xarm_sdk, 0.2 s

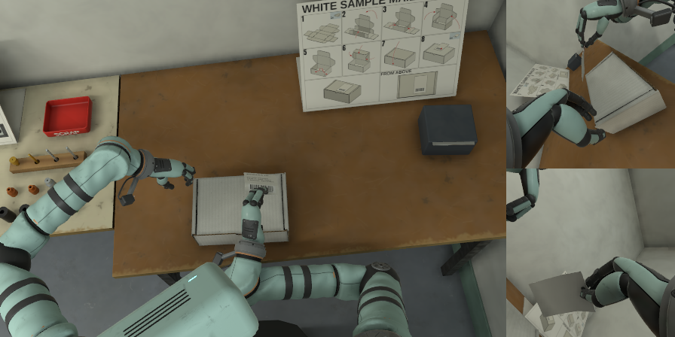R 440 -58 191, 84 -32 -44, 47 0 88, 0, tips 13 35 103, 18 44 105, 3 42 105. L 499 138 141, 1 -1 -100, -26 97 -1, 26, tips 13 -20 104, 18 -59 105, 4 -59 105. Base. Camera 23 -119 1189, 43 7 -90, -3 -100 -9
right.set_servo_cartesian([440.2, -57.5, 191.5, 116.7, 8.3, 73.4])
right.set_gripper_position(0)
right.move_thumb(13.4, 34.8, 103.4)
right.move_index(17.9, 44.0, 104.8)
right.move_middle(3.3, 41.9, 104.9)
left.set_servo_cartesian([498.8, 138.4, 140.9, -179.2, 0.1, -165.2])
left.set_gripper_position(273)
left.move_thumb(12.8, -20.1, 104.2)
left.move_index(17.5, -58.5, 105.1)
left.move_middle(3.6, -58.8, 105.3)
base.move(0.0, 0.0, 0.0)

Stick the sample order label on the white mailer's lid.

right.set_servo_cartesian([434.0, -18.9, 189.5, 116.9, 8.3, 73.8])
right.move_thumb(12.5, 44.8, 99.4)
right.move_index(17.2, 37.3, 102.0)
right.move_middle(4.1, 38.3, 103.3)
left.set_servo_cartesian([498.6, 138.8, 140.9, -179.2, 0.1, -165.2])
left.set_gripper_position(272)
left.move_thumb(12.3, -20.2, 104.0)
left.move_index(17.5, -58.7, 105.2)
base.move(0.0, -0.2, 0.0)
